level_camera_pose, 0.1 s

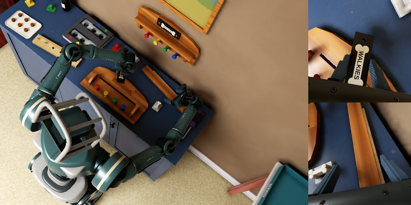R 363 1627 732, -46 74 49, 74 0 68, 87. L 62 1602 845, -14 98 12, 98 15 -11, 42. Base. Camera 1671, 14 91 38, 99 -16 0
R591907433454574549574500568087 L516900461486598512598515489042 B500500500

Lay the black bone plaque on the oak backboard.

L516901459481597515598518504032
